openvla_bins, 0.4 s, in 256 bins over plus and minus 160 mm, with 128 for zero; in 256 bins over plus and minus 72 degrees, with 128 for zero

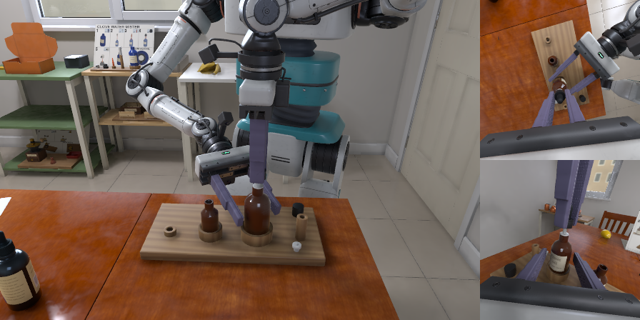R 32 98 626, 43 62 -65, -90 20 -40, 68. L 32 19 584, 0 89 45, 16 -45 88, 26. Base. Camera 446, 0 -89 -45

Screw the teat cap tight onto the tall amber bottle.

128 128 128 128 128 128 56 128 143 136 128 128 128 1 128 128 128
